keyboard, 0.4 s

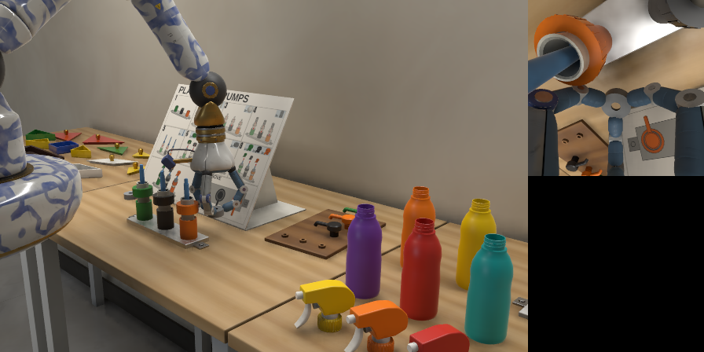R -103 389 1119, 4 100 -9, 22 8 97, 28, tips 0 -22 132, 19 11 132, -19 10 132. Base. Camera 435, 0 27 96, 100 1 0

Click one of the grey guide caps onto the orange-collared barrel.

> a7 r67 s13 k2 q15 j1 x15 thumb 0 3 -2 index -4 -2 -3 middle 4 -2 -4
